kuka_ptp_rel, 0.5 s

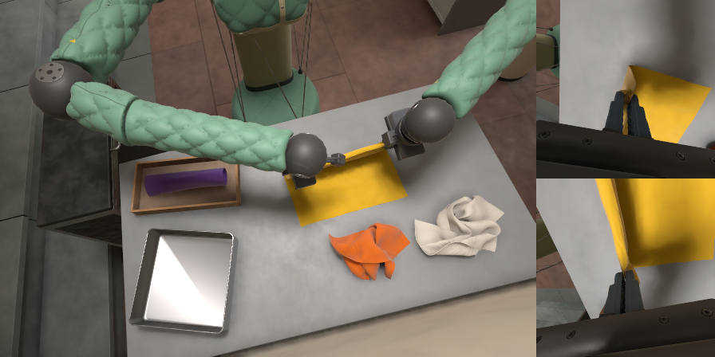R joints 98 30 -102 98 110 -89 -27, 738 -45 103, -27 -2 -96, 96 5 -27, 3. L joints 101 46 -105 103 -71 89 -32, 727 211 102, -28 -2 -96, 96 4 -28, 8. Torso joints 569. Base. Camera 1028 -109 830, -36 -2 -93, 21 97 -10

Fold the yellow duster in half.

R: PTP_REL {A1 -4.80, A2 -6.23, A3 -0.37, A4 -16.43, A5 5.61, A6 -6.98, A7 -9.40}
R: GRIP(4.9)
L: PTP_REL {A1 -5.07, A2 -6.23, A3 -0.20, A4 -15.43, A5 6.15, A6 6.03, A7 -8.43}
L: GRIP(4.1)
